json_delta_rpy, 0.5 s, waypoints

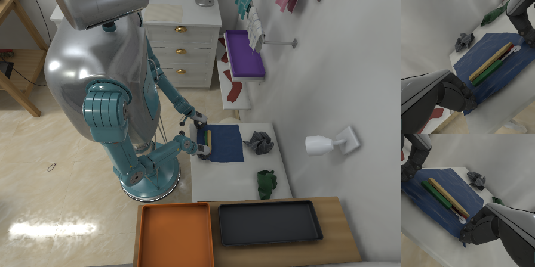R 356 -120 16, 2 0 -100, 100 0 2, 0, tips 14 38 126, 21 47 124, 4 47 125. L 359 70 16, 1 0 -100, -100 1 -1, 0, tips 15 -37 126, 21 -48 125, 4 -50 126. Base. Camera 239 -595 1079, 10 50 -86, 99 -7 8

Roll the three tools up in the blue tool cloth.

{"right": {"position": {"x": -0.2, "y": -1.5, "z": -2.4}, "rotation": {"roll": -0.2, "pitch": 0.0, "yaw": 0.0}, "thumb": {"thumb_x": 2.7, "thumb_y": 25.6, "thumb_z": -10.5}, "index": {"index_x": -1.8, "index_y": -12.8, "index_z": -6.3}, "middle": {"middle_x": 0.9, "middle_y": -6.4, "middle_z": -3.8}}, "left": {"position": {"x": -0.8, "y": 0.8, "z": -2.8}, "rotation": {"roll": 0.2, "pitch": 0.0, "yaw": 0.0}, "thumb": {"thumb_x": 2.1, "thumb_y": -26.4, "thumb_z": -10.8}, "index": {"index_x": -2.1, "index_y": 11.6, "index_z": -5.8}, "middle": {"middle_x": 0.8, "middle_y": 9.8, "middle_z": -4.9}}, "base": {"forward": 0.0, "left": 0.1, "turn_left": 0.0}}
